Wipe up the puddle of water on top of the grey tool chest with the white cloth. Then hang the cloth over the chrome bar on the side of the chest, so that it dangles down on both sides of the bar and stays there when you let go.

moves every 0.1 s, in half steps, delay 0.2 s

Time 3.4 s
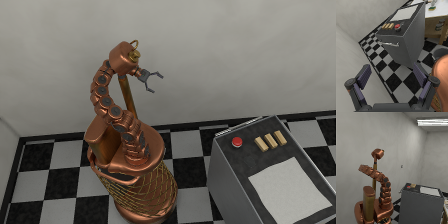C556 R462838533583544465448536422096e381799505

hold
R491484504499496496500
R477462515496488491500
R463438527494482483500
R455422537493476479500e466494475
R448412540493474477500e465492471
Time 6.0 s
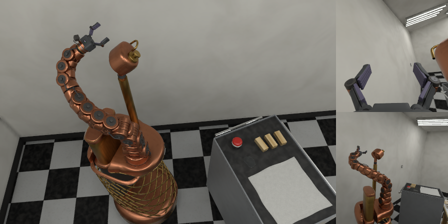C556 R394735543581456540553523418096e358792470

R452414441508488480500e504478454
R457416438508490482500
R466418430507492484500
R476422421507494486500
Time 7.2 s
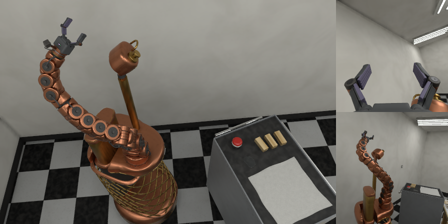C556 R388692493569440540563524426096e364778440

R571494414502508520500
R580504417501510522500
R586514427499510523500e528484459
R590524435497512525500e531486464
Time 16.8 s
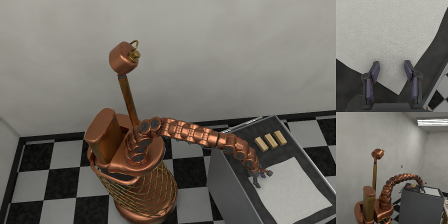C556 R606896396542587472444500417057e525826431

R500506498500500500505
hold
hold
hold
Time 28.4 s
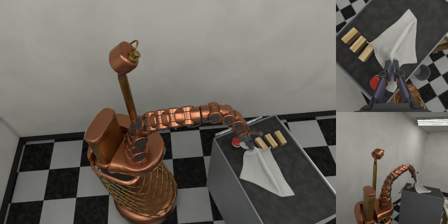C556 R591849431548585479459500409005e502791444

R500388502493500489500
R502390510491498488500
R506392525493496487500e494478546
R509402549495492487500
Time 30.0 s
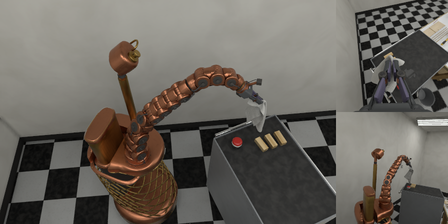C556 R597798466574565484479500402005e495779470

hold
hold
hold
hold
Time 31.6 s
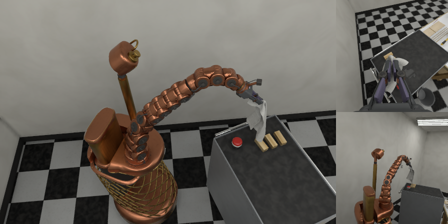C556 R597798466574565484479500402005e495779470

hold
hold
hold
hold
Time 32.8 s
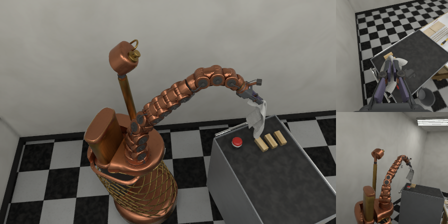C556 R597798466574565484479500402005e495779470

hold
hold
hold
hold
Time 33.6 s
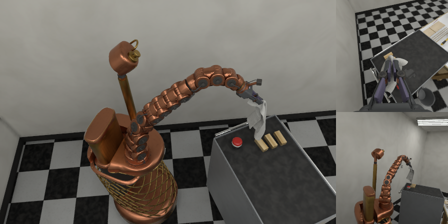C556 R597798466574565484479500402005e495779470

hold
hold
hold
hold
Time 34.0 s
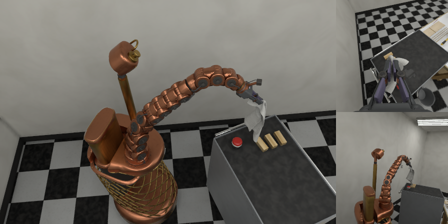C556 R597798466574565484479500402005e495779470

hold
hold
hold
hold
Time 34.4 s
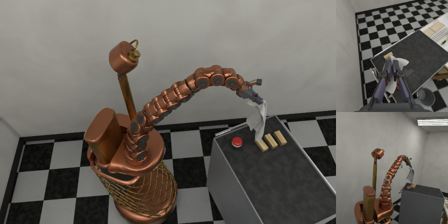C556 R597798466574565484479500402005e495779470

hold
hold
hold
hold
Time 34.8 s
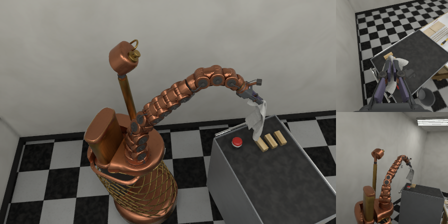C556 R597798466574565484479500402005e495779470

hold
hold
hold
hold
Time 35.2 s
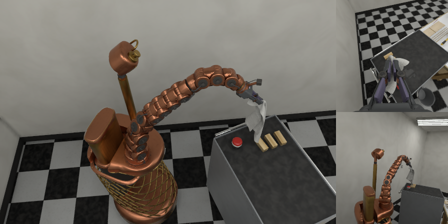C556 R597798466574565484479500402005e495779470

hold
hold
hold
hold
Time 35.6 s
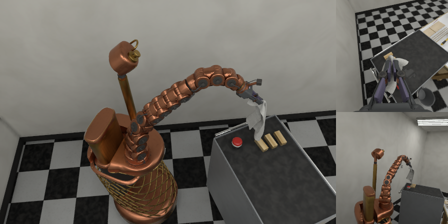C556 R597798466574565484479500402005e495779470

hold
R492502528500494500500
R482504557500488502500
R473504582501486504500
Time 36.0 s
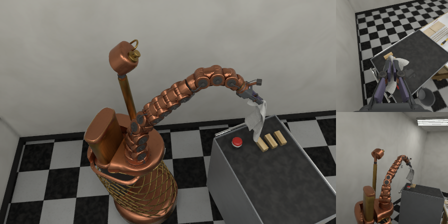C556 R597798468574565485480500402005e495779470

R473506590501484506500
R473508598501482506500
R473508598501482504500e486502538
R473514588501484506500
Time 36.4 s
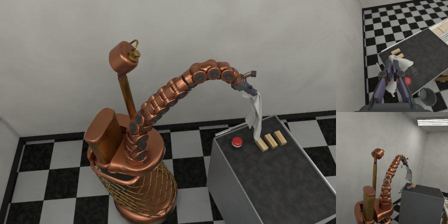C556 R591799484574567492489500401005e491777474

R476522577500484508500
R486538546501490514500
R495554515502496518500
R504560491502500518500
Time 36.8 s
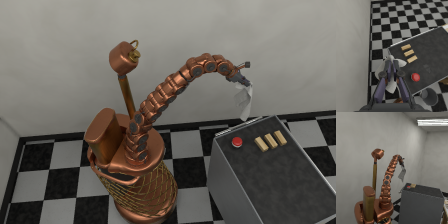C556 R586804502570572500500500400005e489778483

R507558478499502515500
R510556471500504510500
R511554469499506506500
R513552468501506504500
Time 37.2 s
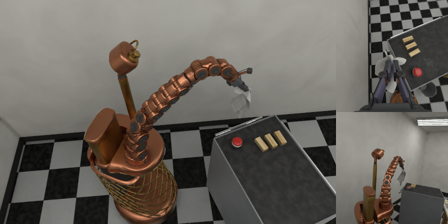C556 R587815499562578499499500400005e493781482

R511552469501506504500
R511554467501504504500
R513550468501504504500
R513554468501506504500
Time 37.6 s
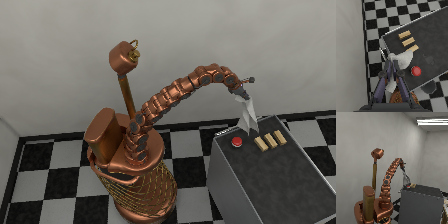C556 R590828492559580497495500400005e496784476

R513554466501506504500
R511550467501506504500
R513552468501506504500
R510556473499504504500
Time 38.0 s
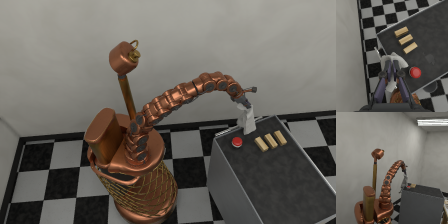C556 R593839485557582495490500400005e500787472

R510560479499504504500
R508566488501502504500
R506574501501500504500e518534490
R499580513501498504500e516534497
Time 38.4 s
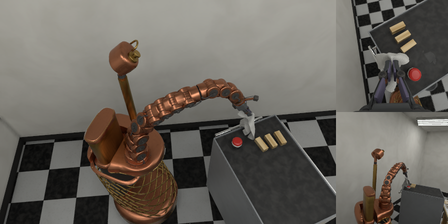C556 R595850481554584493488499401005e503791470

R495582524501496504500
R492580530500496502500
R489578535500494502500
R488576540500492502500
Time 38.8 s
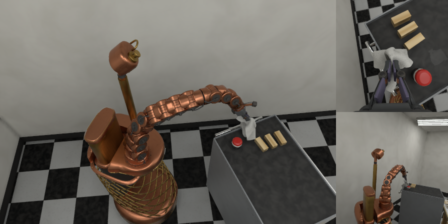C556 R595869485552585494490500401005e508799471

R490574537502492502500
R489568535
R490556529502494500500
R495530515502496500500
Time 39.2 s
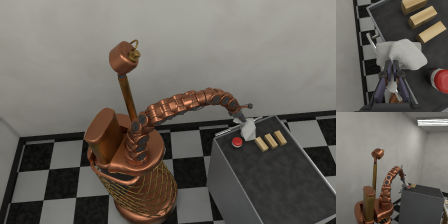C556 R593884494552585497494500400005e510805475

hold
R498500498500500502500
hold
hold
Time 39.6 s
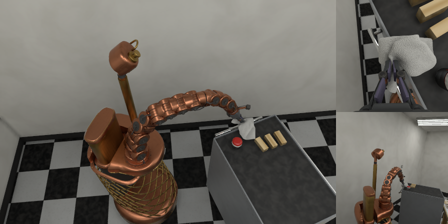C556 R592888496552585498496500400005e510806476

hold
R495472505500498500500
R488442511
R481416515500496500500
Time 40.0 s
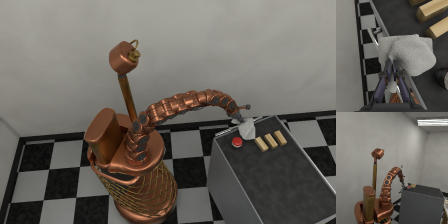C556 R592887496552586498496500400005e510805476

R480410519500496502500
R480402519498496502500
R482398518498496502500
R480400519500496500500
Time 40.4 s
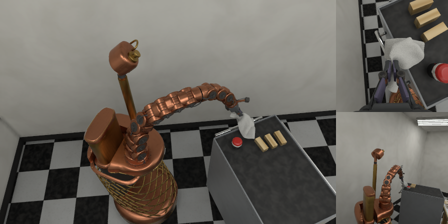C556 R588868499552586500499500400005e503796476

R480400519500496498500
R482402518499496496500
R483406516499496494500
R485404516500496490500
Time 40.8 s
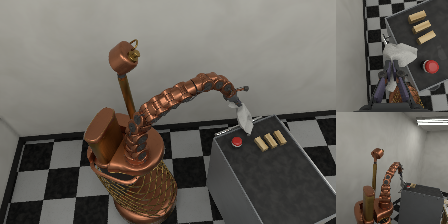C556 R583848503552585501502500400005e496787478

R485408514499498488500
R484408512501498485500
R486406511500496484500
R486406511500496482500
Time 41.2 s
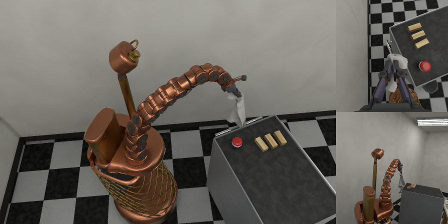C556 R580831505558581502503500400005e491782479

R488410511500498482500
R488412509502498483500
R488416509500496484500
R490432508501498485500
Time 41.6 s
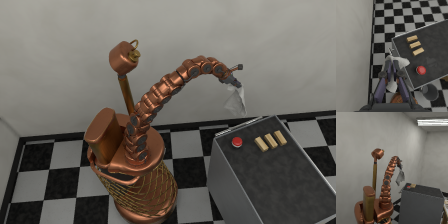C556 R577809508569572504505500400005e481774480

R493450506500498490500
R496472501501498494500
hold
hold
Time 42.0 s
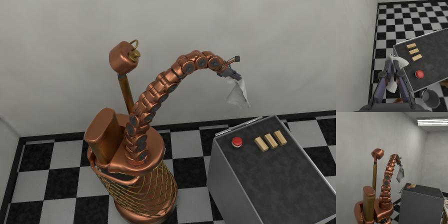C556 R575798509574567505507500400005e477771480

hold
R500498500
hold
hold
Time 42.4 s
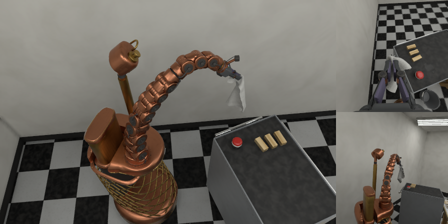C556 R575798509574567505507500400005e477771480

hold
hold
hold
hold
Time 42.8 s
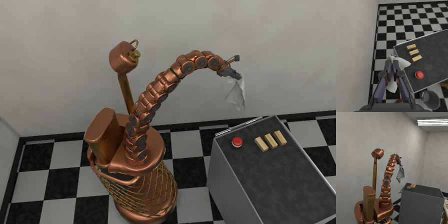C556 R575798509574567505507500400005e477771480

hold
hold
hold
hold
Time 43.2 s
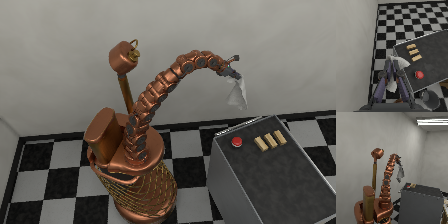C556 R575798509574567505507500400005e477771480

hold
hold
hold
hold
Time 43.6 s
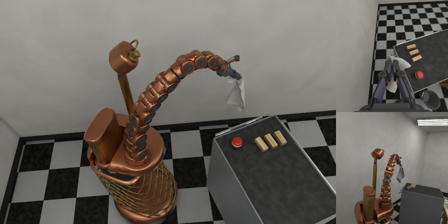C556 R575798509574567505507500400005e477771480

hold
hold
hold
hold
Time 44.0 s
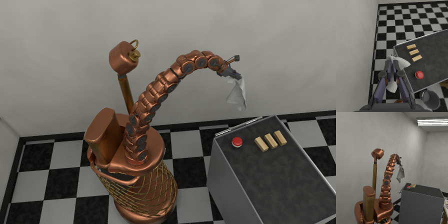C556 R575798509574567505507500400005e477771480

hold
hold
hold
hold
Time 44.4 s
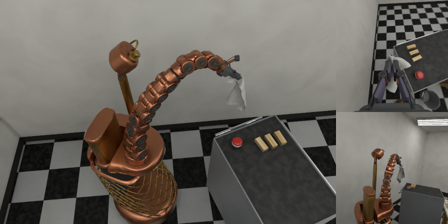C556 R575798509574567505507500400005e477771480

hold
hold
hold
hold
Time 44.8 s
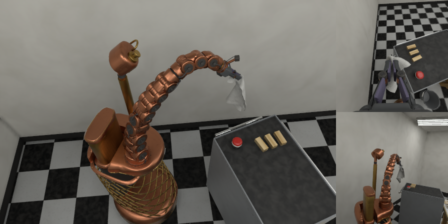C556 R575798509574567505507500400005e477771480

hold
hold
hold
hold
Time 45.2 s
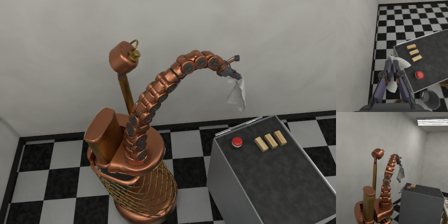C556 R575798509574567505507500400005e477771480

hold
hold
hold
hold
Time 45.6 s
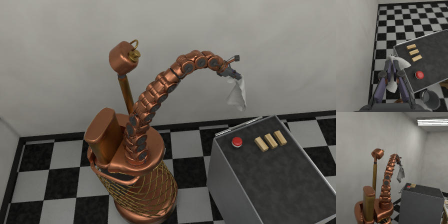C556 R575798509574567505507500400005e477771480

hold
hold
hold
hold
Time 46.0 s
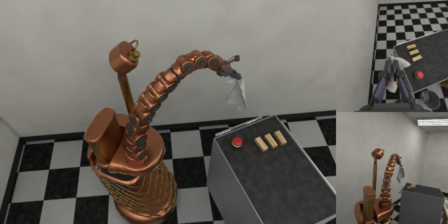C556 R575798509574567505507500400005e477771480

hold
hold
hold
hold
